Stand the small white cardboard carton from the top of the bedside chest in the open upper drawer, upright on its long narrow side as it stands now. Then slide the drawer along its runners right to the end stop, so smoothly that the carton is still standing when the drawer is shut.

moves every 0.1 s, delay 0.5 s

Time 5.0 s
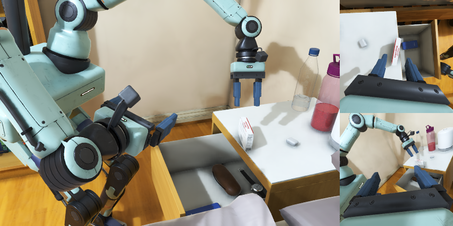C531 R491572376543512589586524455094e422510351 L560607441500590457400500500048e500513484

L501540481
L501537483
L501530486500500500500
L500521490
L500514493
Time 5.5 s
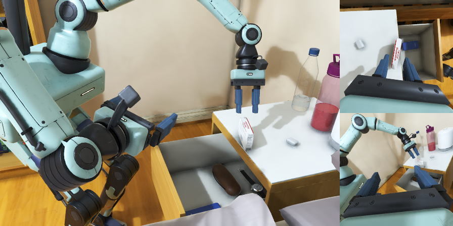C531 R491572376543512589586524455094e422510351 L560613439500591457400500500040e501516482

L500508496
L500504498
hold
hold
L500500500500500500497
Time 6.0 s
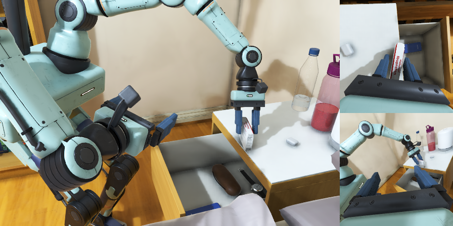C531 R491572376543512589586524455094e422510352 L561627432500591458400500500040e504528477

L500500500500500500496
L500500500500500500497
hold
L500500500500500500497
hold
L500500500500500500497
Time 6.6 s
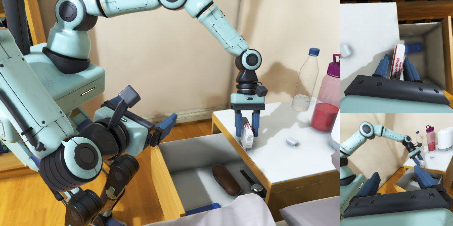C531 R491572376543512589586524455094e422510351 L561628431500591457400500500037e504530477

hold
L500500500500500500497
hold
L500500500500500500497
hold
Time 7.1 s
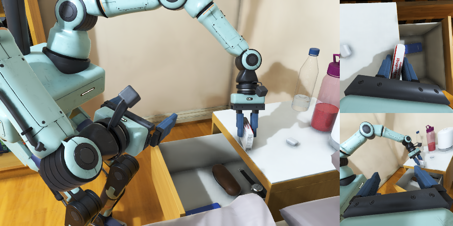C531 R491572376543512589586524455094e422510351 L561628431500591457400500500031e504530477

hold
L500496500
L500491500
L498484500500499500500
L494480501500496500500
L489481501500491500500
L486486502500485500500
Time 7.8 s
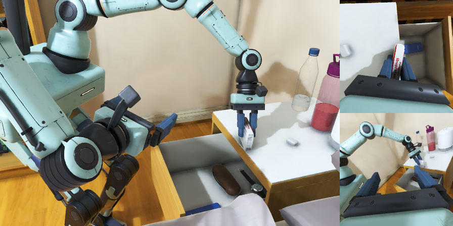C531 R491572376543512589586524455094e422510351 L560628431500591457400500500026e504530477

L482493502500481500500
L480497502500479500500
L478499502500478501500
L478500503500478501500
L478500503500478500500
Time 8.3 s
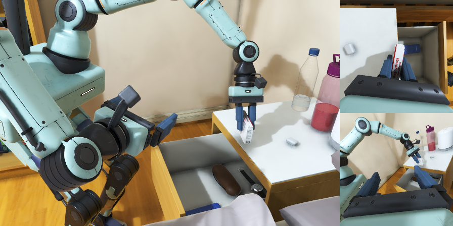C531 R491572376543512590586524455094e422510351 L558621432504590458400500491026e502520478

L478500504501478500500
L478500503500478500500
L478501503500478500500
L479502503500479500500
L481503503500479500500
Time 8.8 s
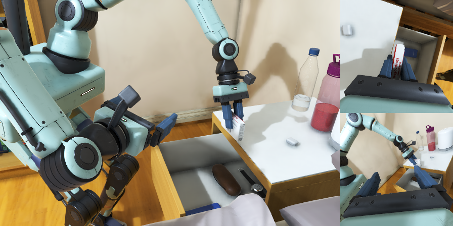C531 R491572376543512590586524455094e422510351 L550620433516590460407500463026e498511478

L483506503500479500500
L485509503500479500500
L486516504500483500500
L486526502e511519500
L488536501e516529502
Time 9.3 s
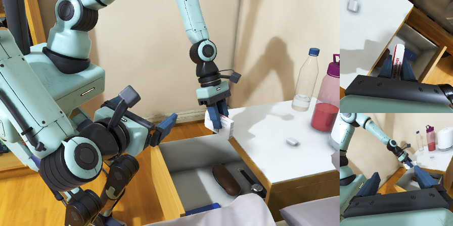C531 R491572376543512590586524455094e422510351 L539621434529590469427500432026e494503478

L493541500e518536502
L497536500e516533503
L500525500500500500500e511524503
L500513500
hold
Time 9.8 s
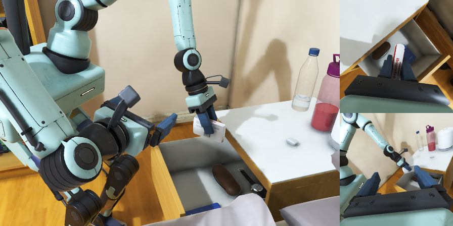C531 R491572376543512589586524455094e422510352 L533629435535590476443500418026e497508478

hold
hold
L500506500
L500514500
L500528500
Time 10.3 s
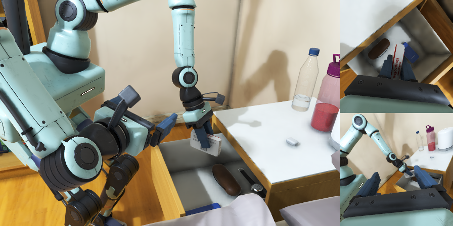C531 R491572376543512589586524455094e422510351 L532639436535591476443500418026e501518479

L500540500
L500551500
L500557500
L500560500
L500560500
L500558500
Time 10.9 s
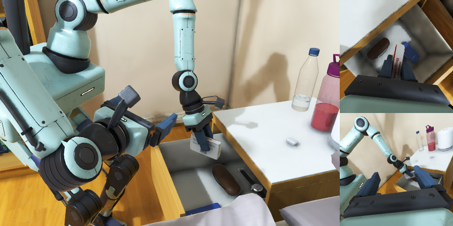C531 R491572376543512589586524455094e422510351 L532645436535591476443500418026e504526479

L500553500
L499543501
L499531500
L500521500e495518495
L500515500e496512495
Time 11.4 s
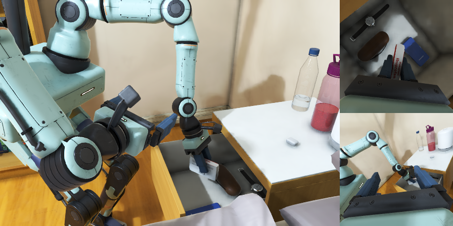C531 R491572376543512589586524455094e422510351 L532670435535591476443500418026e506551479

L500511500e497509495
L500509500e498509499
hold
L500503500
hold
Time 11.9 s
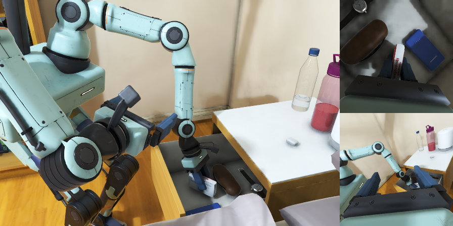C531 R491572376543512589586524455094e422510351 L532686435535591476443500418026e504564479

hold
hold
L500503501500500500520
hold
L500501500
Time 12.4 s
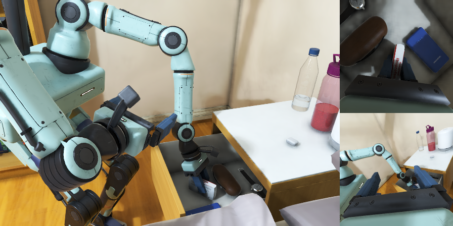C531 R491572376543512589586524455094e422510352 L532689435535590476443500418026e503567478

hold
L500496500
L500490500
L500478500
L500463499
L500449500
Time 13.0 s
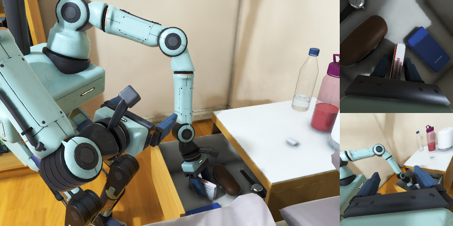C531 R491572376543512589586524455094e422510352 L532689436535590476443500418046e503567478

L500439500
L497435499500498501500
L493434496500496501500
L484438493499489502500e493439491
L475445489498480503500
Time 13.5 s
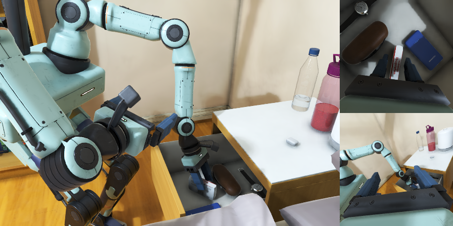C531 R491572376543512590586524455094e422510352 L532678435535590476443500418046e506557479

L464456484497473504500
L455468480497469505500
L446480476497468505500
L441490474497468505500
L439497473497469505500
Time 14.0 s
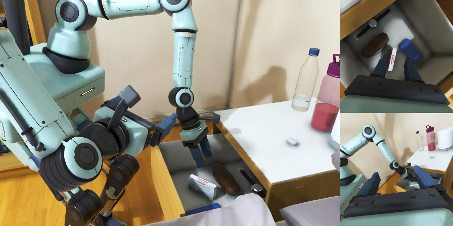C531 R491572376543512590586524455094e422510351 L528651434536591478452498412046e505530478

L440501474497470505500
L448508477498474504500
L459517483498480503500
L474528489499488502500
L487536495499494501500
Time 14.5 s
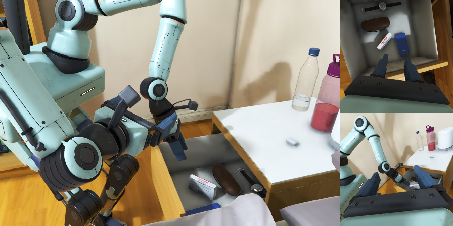C531 R491572376543512590586524455094e422510351 L505642424537593491498492400046e501525467

L495535497
L499527499
L500515500
hold
Le502504504
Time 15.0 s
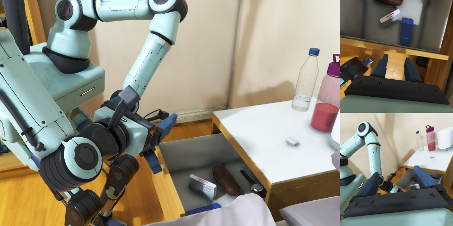C531 R491572376543512589586524455094e422510351 L489650417534594499526490404046e500538455

L500501500
hold
hold
L504499501
L507499502
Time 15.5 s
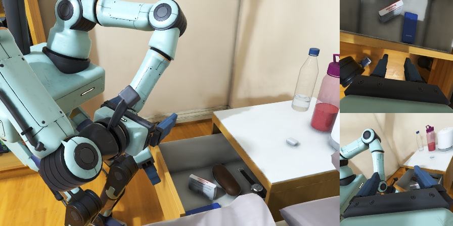C531 R491572376543512589586524455094e422510351 L488657417534594499526489404046e499544454

L511499504
L512500504
L514500504500500499500
L516500504
L526501507501500496500
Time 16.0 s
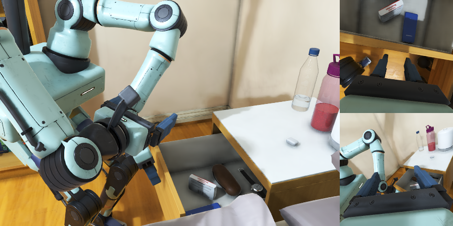C531 R491572376543512589586524455094e422510351 L489657417534594499526489404046e500545455

L536501510502499494500
L544501512502499492500
L548501513503499491500
L552501514503499490500
L553501514503499490500
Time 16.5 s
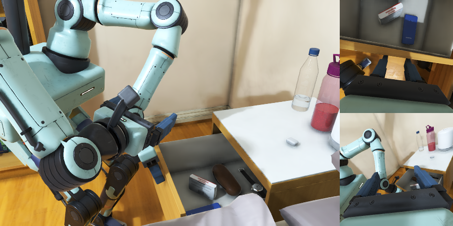C531 R491572376543512589586524455094e422510351 L492657418533594499526489404046e501544457

L553501514502499490500
L553501514502499490500
L553501514502499490500
L553501514503499490500
L553501514503499490500
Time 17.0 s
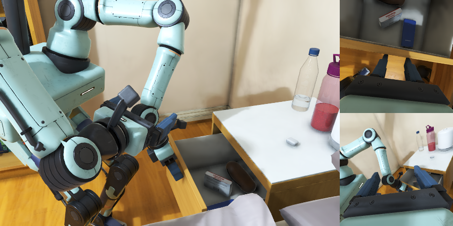C531 R491572376543512589586524455094e422510351 L508657422541591502526490404046e502543460

L552501514502499491500
L549500514502499491500
L545500513502500492500
L537500511502500493500
L531500509
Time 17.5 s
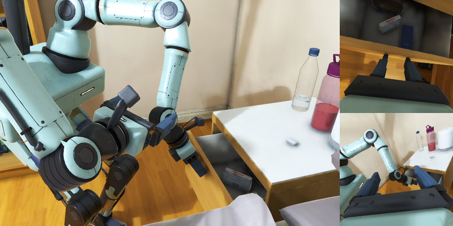C531 R491572376543512589586524455094e422510351 L527658427552585505526490404046e503544463

L525500507501500496500
L522499506
L520499506
L520499506
L520499506
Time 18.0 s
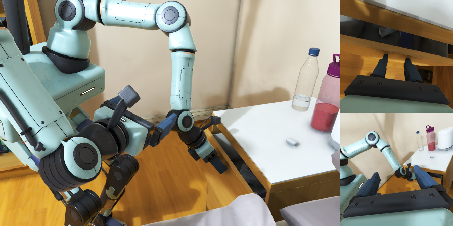C531 R491572376543512589586524455094e422510351 L543658431559580508526490404046e504547465

L520499506
L518499505
L516499505
L513499504
hold
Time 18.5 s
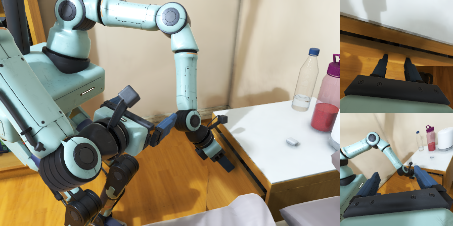C531 R491572376543512589586524455094e422510351 L550658433560579508526490404046e504548466

hold
L507499502500500498540
L501498501500500498540
L489498500501500498537
L475497499
L462492489500501501500
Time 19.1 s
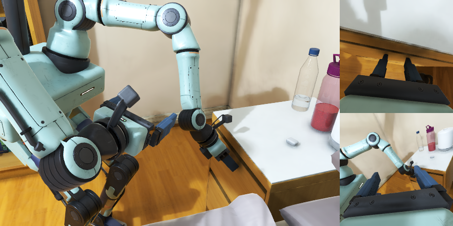C531 R491572376543512589586524455094e422510351 L552658434560580508526490404046e504548467

L457486487499500503500
L455479487498501507500
L456474488497501510500
L462472490497501511500e497465503
L469476491498501509500
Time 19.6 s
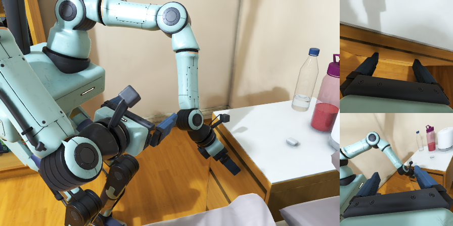C531 R491572377543512589586524455094e422510351 L549657433561579508526490404094e504547467

L479483494499501507500
L487490496
hold
hold
L500499500
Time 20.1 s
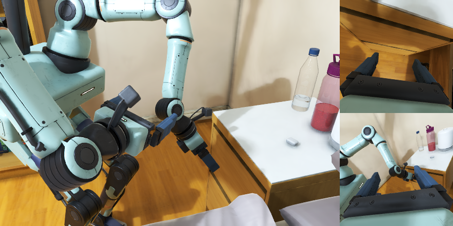C531 R491572376543512589586524455094e422510351 L529647428552585504526489404094e503533466

hold
hold
hold
hold
hold
